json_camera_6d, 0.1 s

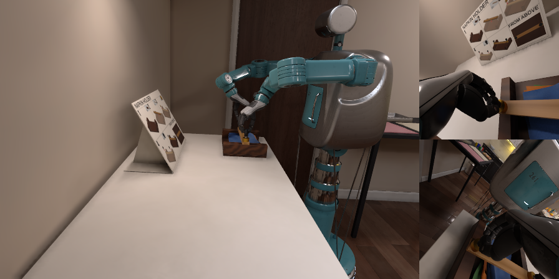R 171 -112 1422, -4 95 30, 98 10 -16, 19, tips 15 31 123, 23 65 124, 6 64 124. L 168 -42 1197, -4 95 30, 82 -14 55, 18, tips 15 -30 124, 24 -63 125, 6 -63 124. Base. Camera 436, 4 -95 -30
{"right": {"position": [0.171, -0.112, 1.422], "rotation": [0.181, -0.292, 0.939, 0.983, 0.096, -0.159], "gripper": 0.019, "thumb": [0.015, 0.031, 0.123], "index": [0.023, 0.065, 0.124], "middle": [0.006, 0.064, 0.124]}, "left": {"position": [0.168, -0.042, 1.197], "rotation": [-0.569, -0.270, 0.777, 0.821, -0.139, 0.553], "gripper": 0.018, "thumb": [0.015, -0.030, 0.124], "index": [0.024, -0.063, 0.125], "middle": [0.006, -0.063, 0.124]}, "base": [0.000, 0.000, 0.000]}

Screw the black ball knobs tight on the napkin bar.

{"right": {"position": [0.171, -0.112, 1.422], "rotation": [0.559, -0.229, 0.797, 0.828, 0.203, -0.523], "gripper": 0.004, "thumb": [0.019, 0.060, 0.111], "index": [0.021, 0.051, 0.120], "middle": [0.006, 0.051, 0.119]}, "left": {"position": [0.167, -0.042, 1.196], "rotation": [-0.186, -0.302, 0.935, 0.982, -0.017, 0.190], "gripper": 0.003, "thumb": [0.018, -0.061, 0.111], "index": [0.022, -0.049, 0.120], "middle": [0.005, -0.051, 0.119]}, "base": [0.000, 0.000, 0.000]}
